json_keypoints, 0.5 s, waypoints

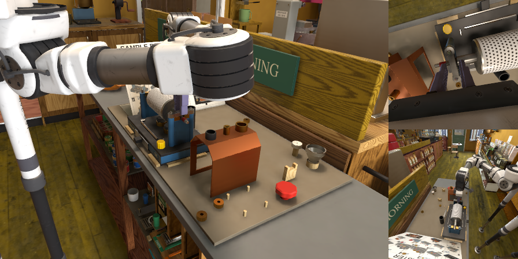R 546 153 167, 0 0 -100, -28 96 0, 25. Base. Camera 395 -601 494, 22 86 -46, 97 -24 2
{"arm": {"points": [545.7, 153.0, 287.1, 552.1, 131.8, 167.1, 539.6, 174.7, 167.2]}, "base": [0.0, 0.0, 0.000]}

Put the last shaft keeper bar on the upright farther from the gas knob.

{"arm": {"points": [550.2, 156.7, 309.5, 554.5, 137.0, 189.5, 546.1, 177.0, 189.6]}, "base": [-0.1, 0.0, 0.000]}
